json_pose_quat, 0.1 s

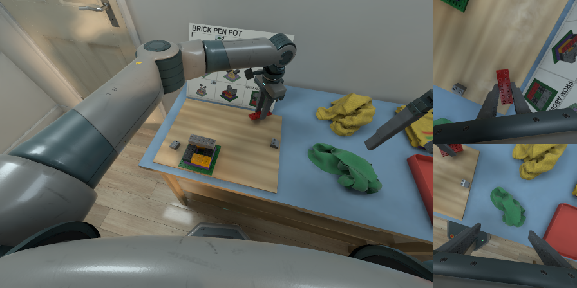R 369 -420 236, 0 0 -100, 0 -100 0, 128. L 632 -148 50, 0 0 -100, 92 40 0, 31. Camera 125 1 569, 55 4 -84, 7 -100 0
{"right": {"position": [0.369, -0.420, 0.236], "rotation": [0.000, -1.000, 0.001, 0.001], "gripper": 0.128}, "left": {"position": [0.632, -0.148, 0.050], "rotation": [0.001, 0.549, 0.836, 0.000], "gripper": 0.031}}

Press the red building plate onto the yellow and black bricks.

{"right": {"position": [0.369, -0.419, 0.236], "rotation": [-0.001, -1.000, 0.001, 0.001]}, "left": {"position": [0.599, -0.112, 0.093], "rotation": [0.000, 0.588, 0.809, 0.000], "gripper": 0.000}}
